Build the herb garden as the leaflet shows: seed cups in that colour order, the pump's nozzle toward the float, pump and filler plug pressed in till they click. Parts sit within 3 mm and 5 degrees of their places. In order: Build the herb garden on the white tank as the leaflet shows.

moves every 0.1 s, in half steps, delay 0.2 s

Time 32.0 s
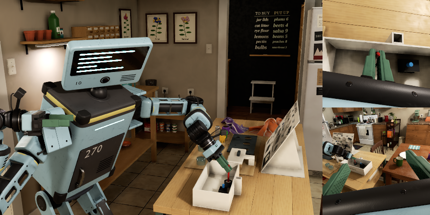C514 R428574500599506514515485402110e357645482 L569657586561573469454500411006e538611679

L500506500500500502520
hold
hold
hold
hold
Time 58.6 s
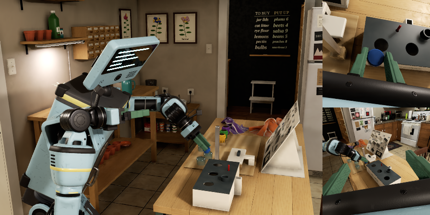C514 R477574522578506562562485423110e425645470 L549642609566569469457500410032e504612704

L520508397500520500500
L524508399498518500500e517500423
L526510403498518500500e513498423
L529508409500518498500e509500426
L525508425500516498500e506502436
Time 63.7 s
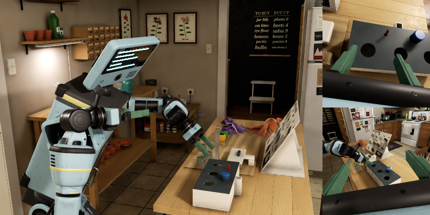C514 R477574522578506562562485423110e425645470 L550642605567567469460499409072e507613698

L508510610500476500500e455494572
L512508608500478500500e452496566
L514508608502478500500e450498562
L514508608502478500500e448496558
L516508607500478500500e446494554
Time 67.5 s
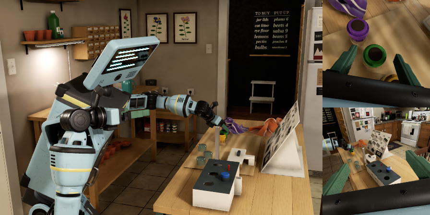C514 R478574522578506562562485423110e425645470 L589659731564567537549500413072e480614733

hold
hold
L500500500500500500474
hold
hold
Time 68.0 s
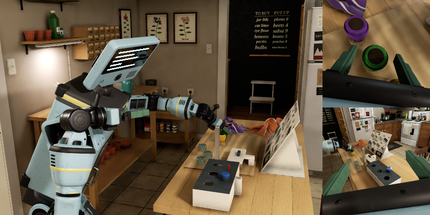C514 R477574522578506562562485423110e425645470 L591662732565567537549500413072e481615732

hold
L500500500500500500495
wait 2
L500482500500500500504
L500466500
L500454500
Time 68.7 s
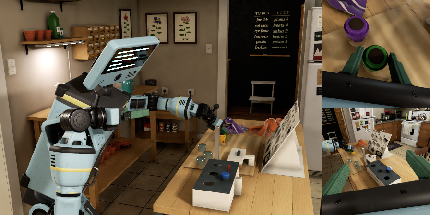C514 R477574522578506562562485423110e425645470 L591662732565567537549500413049e481615732

L500454500
L500472500
L500490500
hold
hold
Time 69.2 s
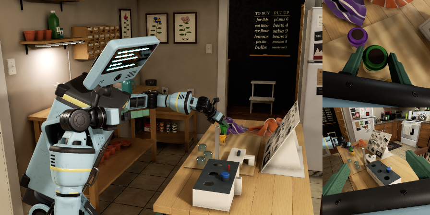C514 R477574522578506562562485423110e425645470 L590652732565567537549500413049e481612732

L500500500
hold
L484492501500504500500
L454474500500510500500
L428462495500514500500
L417458477498518500500
L420464455498520500500
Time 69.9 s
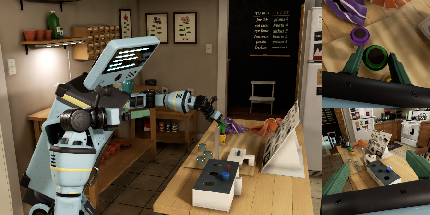C514 R478574522578506562562485423110e425645470 L586649732566567535546500411049e476611736

L432472432498520502500
L443480414500520502500
L454488404500520502500e492488504
L462494397498520500500
L470496395498520500500
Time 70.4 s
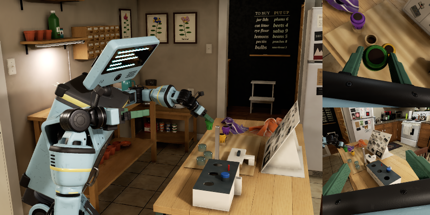C514 R477574522578506562562485423110e425645470 L566640718571567522530500404049e461607745

L472500393500520502500
L474500393500520502500
L474500393500520500500
L474500395498520500500
L474500395498520500500e547502472
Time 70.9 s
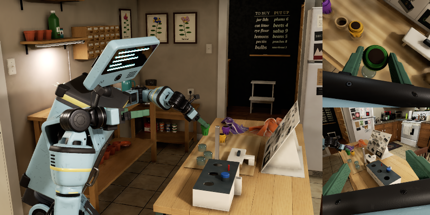C514 R477574522578506562562485423110e425645469 L557639689573567508511500401049e466607742

L474500395500518502500
L474500395500518502500
L472502395500520500500
L474500395500520500500e558506450
L474500395498520500500e558502444
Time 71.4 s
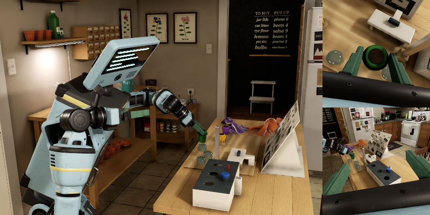C514 R477574522578506562562485423110e425645470 L550639660573568495493500400049e480609734

L478500395498520500500e558504436
L482500393500520500500e559508428
L494500392500520500500e555506426
L508504394500520500500e549504422
L526506403500520500500
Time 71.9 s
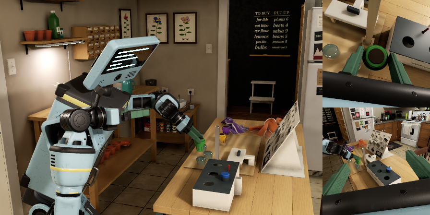C514 R477574522578506562562485423110e425645470 L543640631571568481474500403049e496611717

L547508416500518500500
L558508436498516500500
L559506458498514500500
L543502478500510500500
L520500495
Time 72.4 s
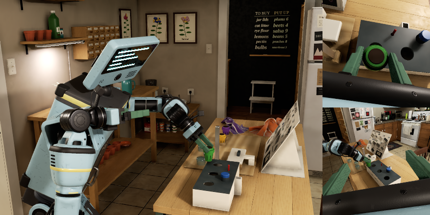C514 R478574521578506562562485423110e425645470 L552641606566568469458500409049e507612699

hold
L500500502
hold
L504502500498500500500
L510504498498500498500
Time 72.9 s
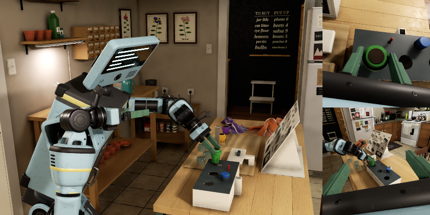C514 R477574522578506562562485423110e425645470 L558641603565568466454500411049e507613697

L510506498
L508508498498500498500
L506512498
L502514500e500500500
L500520500
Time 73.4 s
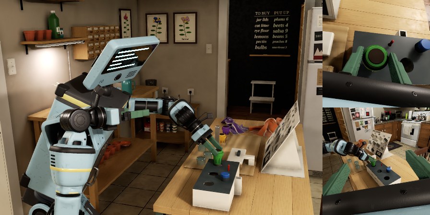C514 R477574522578506562562485423110e425645470 L560643602566567465454499411049e507614696

L500528500
L500538500
L500540500
L498534500
L498522500
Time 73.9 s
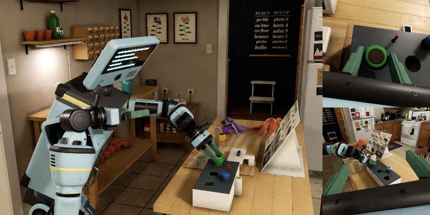C514 R477574522578506562562485423110e425645470 L560651602566567465454499411049e507617696

L500512500
hold
L500506500
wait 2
L500506500500500502515
hold
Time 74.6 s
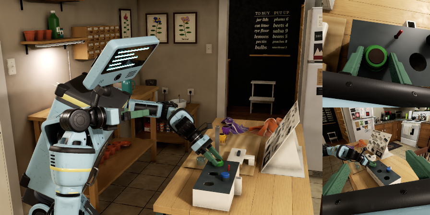C514 R477574522578506562562485423110e425645470 L560654602566566465454499411049e506620696

hold
hold
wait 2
L496472502
L488444508e504464508
L471440523500494500500
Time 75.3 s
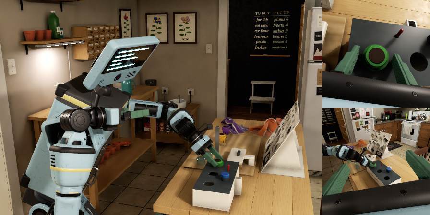C514 R477574522578506562562485423110e425645470 L560655602566567465454499411064e506620696

L455456542500486500508
L454478566500482500500
L463500583502482500500
L479508597500482502500
L494510602500482502500e453494574
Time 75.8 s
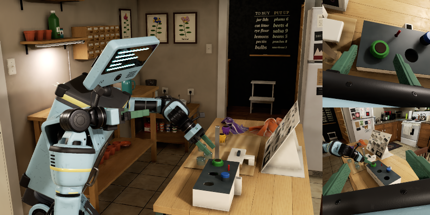C514 R477574521578506562562485423110e425645470 L551643611569567471462499408072e504614704

L504510604502482500500e451490570
L512510602502482500500e448494566
L516510601500482502500e446496560
L518508603500482502500e444492556
L522508601500482500500e444492552
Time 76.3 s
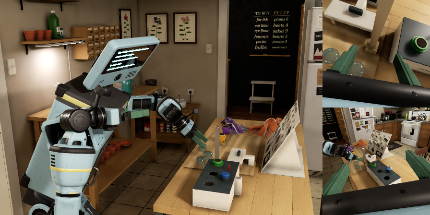C514 R477574522578506562562485423110e425645470 L550646639572567483478499402072e491613723

L524508599500482500500e448492544
L528508599502482500500e453492536
L532510599502482502500e459492530
L534508597500482502500
L535508595500482500500
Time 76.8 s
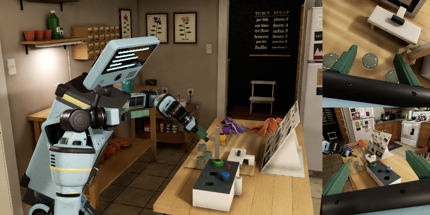C514 R477574522578506562562485423110e425645470 L556648667574567496495499400072e477611736

L539508595500482500500
L541508595500482500500
L543508590500482500500
L543508588502482500500e500496500
L541506579502484500500e506492498
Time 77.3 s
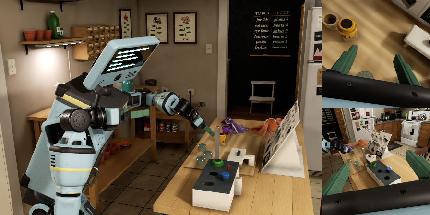C514 R477574522578506562562485423110e425645470 L566650693573568508512499401072e469610740

L532504563500488500500e504500498
L517504535500492500500e504502498
L504502512
hold
hold
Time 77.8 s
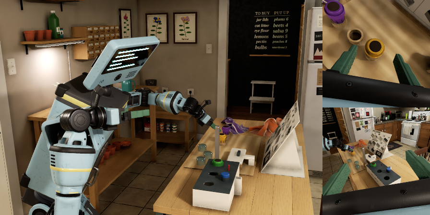C514 R477574522578506562562485423110e425645470 L576652712571569518525500403072e470610740

L516514503
L530530507502500500500
L532538507
L528536507
L520530505
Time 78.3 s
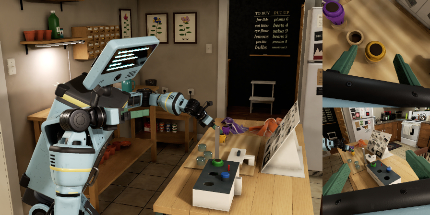C514 R477574522578506562562485423110e425645470 L579655713571568518525500403072e472611738

L514522503
L506512502
hold
hold
L500500498500500500474
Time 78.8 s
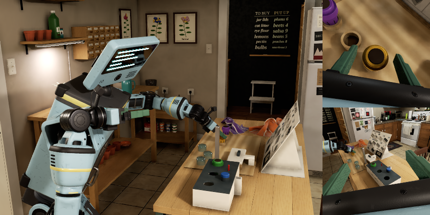C514 R477574522578506562562485423110e425645470 L584662714571568518525500403072e476614736

hold
L500500500
hold
hold
hold
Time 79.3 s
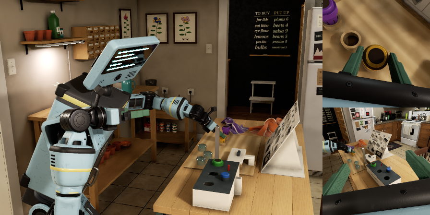C514 R477574522578506562562485423110e425645470 L584662714571568519525500403049e476614736

L500482500500500500495
L500464500
L500454500
L500456500
L500472500
L500490500500500500504
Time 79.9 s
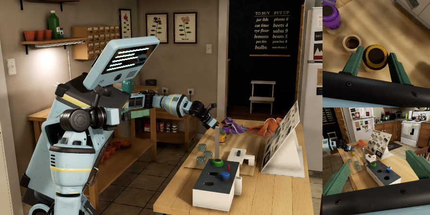C514 R477574522578506562562485423110e425645470 L584656714571568518525500403049e476612736

hold
hold
L481484475500508500500
L462466447500516500500
L451454432500518500500
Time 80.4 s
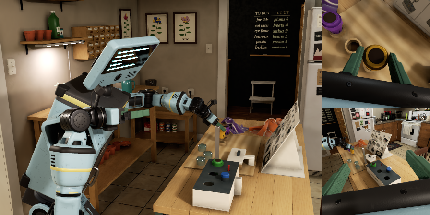C514 R477574522578506562562485423110e425645470 L584652714571568518525500403048e476611736

L447454424498520500500e484480511
L447458418498520500500e488478508
L449460416500522500500e494486504
L451466412500522502500
L455470408500522502500
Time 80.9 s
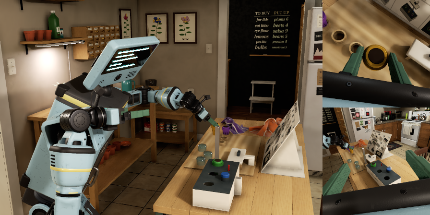C514 R477574522578506562562485423110e425645470 L571641696573568506508500400048e471607740

L458476403500522500500
L460482399498520500500
L464488399498520500500e539496473
L468492397500522500500e543494470
L470494395500522500500
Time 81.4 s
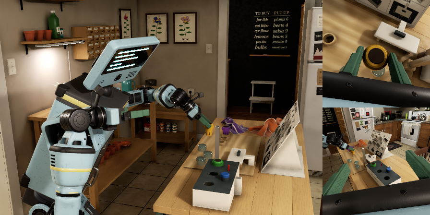C514 R477574522578506562562485423110e425645469 L560634673573568493490501401048e475606737

L472500395500520502500
L476500395500522502500
L478504397500522500500e552502448
L482506395498522500500e552500440
L486508392498520500500e552504436
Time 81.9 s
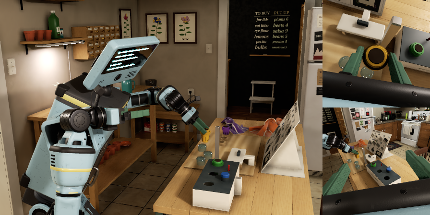C514 R477574522578506562562485423110e425645470 L551632641569569477468500405048e489607726

L490510392500520500500
L492514394500522500500
L498516394500522500500
L502518396500520500500e535508425
L506518400498520500500e529506427
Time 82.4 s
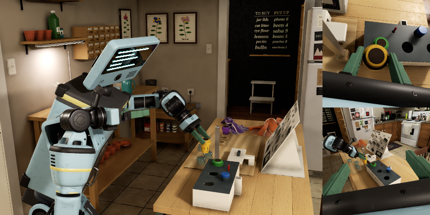C514 R477574522578506562562485423110e425645470 L547635612563569463450500414048e503608707

L509518406498520498500e524510431
L509518422500518500500e518510437
L510514440500512500500e510506454
L505508468498506500500
hold
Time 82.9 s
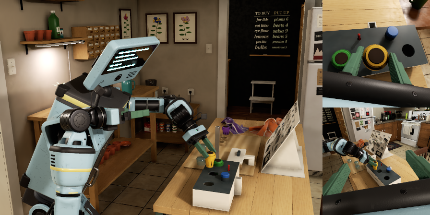C514 R477574522578506562562485423110e425645469 L548639587556569453436500423048e511611687

hold
hold
L500500500
hold
L504502498
L508506494500500498500
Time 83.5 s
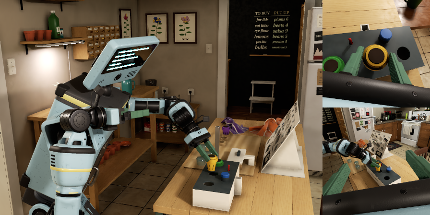C514 R477574522578506562562485423110e425645470 L549641581554568450433499426048e511611684

L510510492
L508512492
L504514496
L502514498
L500520500
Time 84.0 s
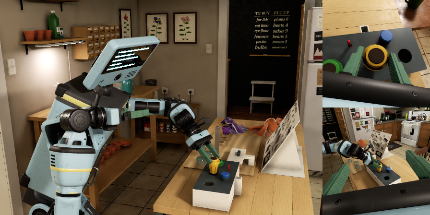C514 R477574522578506562562485423110e425645470 L551643579554568451433500426048e511612683

L500530500
L500538500
L500538502
L500532500
L500524500
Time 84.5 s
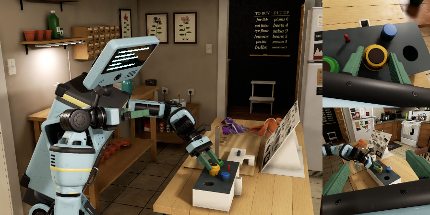C514 R477574522578506562562485423110e425645470 L551651579554568451433500426048e511617682

L500514500
hold
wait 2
L500506500500500500516
hold
L500502500
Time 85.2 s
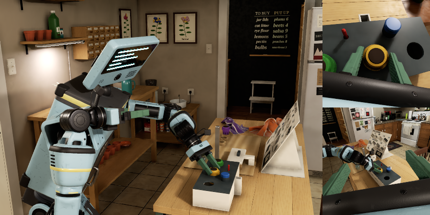C514 R477574522578506562562485423110e425645470 L551655579554568450433500426048e510620682

hold
hold
hold
L498472504e504476504
L494444512
L491440538500494500500
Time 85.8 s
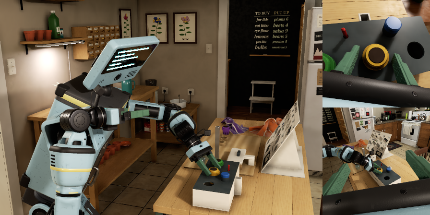C514 R477574522578506562562485423110e425645470 L551655579554568450433500426064e510620682

L488458566500486500508
L489480590500484500500
L492496602500484500500e471494585
L492504608500482500500e465496585
L494506608500482500500e459498584
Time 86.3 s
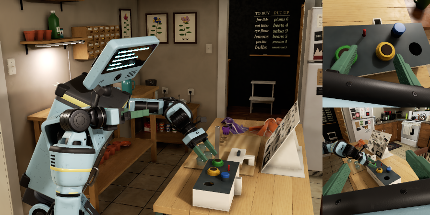C514 R477574521578506562562485423110e425645470 L549644593558567455439500421072e508614694

L500506608500482500500e453498582
L504506610500482500500e447496578
L508508610502482500500e443496574
L512508608502482500500e441492570
L516506607500482500500
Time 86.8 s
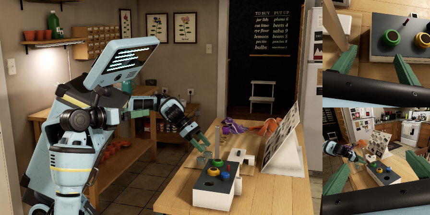C514 R477574522578506562562485423110e426645469 L548645623565567465453500412072e496613717

L518506607500484500500
L522506607500484500500
L524506607500482500500
L524506607500482500500
L524506607500482500500e447484532
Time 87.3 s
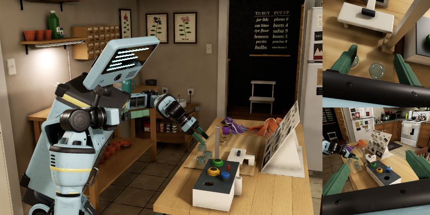C514 R477574522578506562562485423110e426645470 L552647653570567476468500405072e479611734

L526504607500482498500
L526504607502482498500
L528508605500482500500
L532506605500482500500
L534506605502482500500
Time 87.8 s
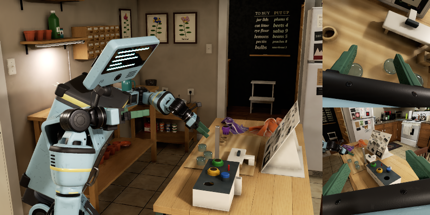C514 R477574522578506562562485423110e425645470 L559648683574567489485500401072e464609743

L536506603500482500500
L540504601500482498500
L544506598502482498500
L548506596500482500500e518498493
L550506596500482500500e522498491
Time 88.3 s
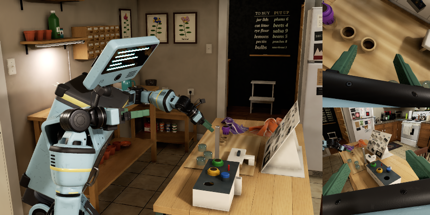C514 R477574522578506562562485423110e425645470 L569649712575566502502500400072e459608745

L551504594502482498500e532502487
L553506590502484500500
L549502580500484500500
L540502565500486498500
L523502537
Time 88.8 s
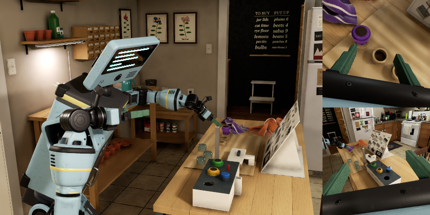C514 R477574522578506562562485423110e425645469 L581651736574566513517501401072e467609742

hold
hold
hold
L516514503
L530528509
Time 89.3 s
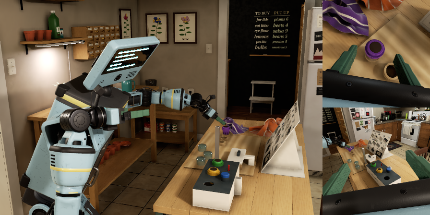C514 R477574522578506562562485423110e425645469 L588652747573566518524500403072e471610739

L534536509500498500500
L530536507
L522530505
L512522504
L506514502
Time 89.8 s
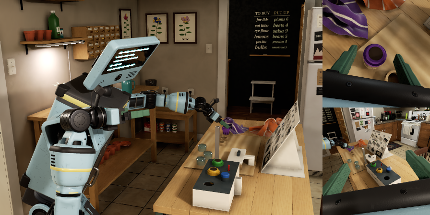C514 R478574522578506562562485423110e425645470 L595659749573566519525500403072e479613734

hold
hold
L500498500500500500474
hold
hold
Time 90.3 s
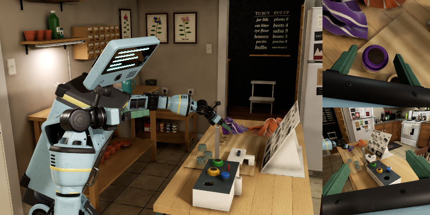C514 R477574522578506562562485423110e425645469 L597662749573565519525500403072e481615732

hold
L500500500500500500496
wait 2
L500484500500500500504
L500466500
L500454500
